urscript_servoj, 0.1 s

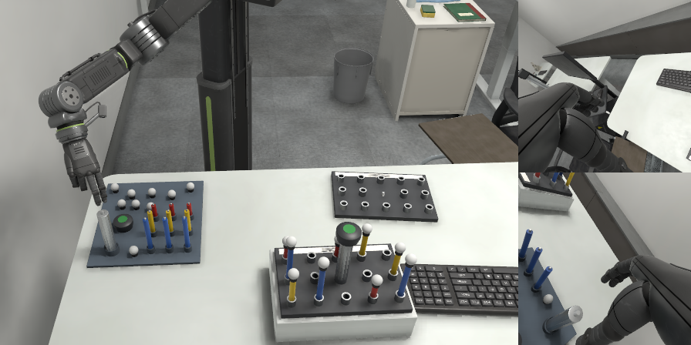R joints -45 28 88 67 76 -70 -56, -22 -718 204, 0 0 -100, 82 -57 0, 73, tips 13 -4 105, 20 79 106, 5 83 105, -8 33 56, -18 32 51. L joints 124 4 -99 70 90 -81 67, 565 -67 613, 0 0 -100, -100 0 0, 81, tips 13 10 103, 18 -89 104, 3 -90 105, -11 -90 102, -24 -88 86. Torso joints 862. Base. Camera 677 -1301 957, -35 68 -64, 89 46 1
servoj([-0.7841, 0.4868, 1.5411, 1.1675, 1.3187, -1.2158, -0.9711]) # right
rq_move(24) # right
set_thumb([0.013, -0.004, 0.105]) # right
set_index([0.020, 0.079, 0.106]) # right
set_middle([0.005, 0.083, 0.105]) # right
set_ring([-0.008, 0.033, 0.056]) # right
set_little([-0.018, 0.032, 0.051]) # right
servoj([2.1670, 0.0618, -1.7206, 1.2255, 1.5770, -1.4118, 1.1668]) # left
rq_move(0) # left
set_thumb([0.013, 0.010, 0.103]) # left
set_index([0.018, -0.089, 0.104]) # left
set_middle([0.003, -0.090, 0.105]) # left
set_ring([-0.011, -0.090, 0.102]) # left
set_little([-0.024, -0.088, 0.086]) # left
set_torso([0.862])
set_base([0.000, 0.000, 0.0000])

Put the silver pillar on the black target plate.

servoj([-0.7325, 0.4989, 1.4882, 1.0434, 1.3307, -1.1437, -1.0742]) # right
rq_move(89) # right
set_thumb([0.013, 0.007, 0.105]) # right
set_index([0.020, 0.068, 0.105]) # right
set_middle([0.005, 0.071, 0.105]) # right
set_ring([-0.009, 0.034, 0.055]) # right
set_little([-0.017, 0.032, 0.050]) # right
servoj([2.1670, 0.0607, -1.7205, 1.2236, 1.5773, -1.4121, 1.1659]) # left
set_base([0.000, 0.000, 0.0001])
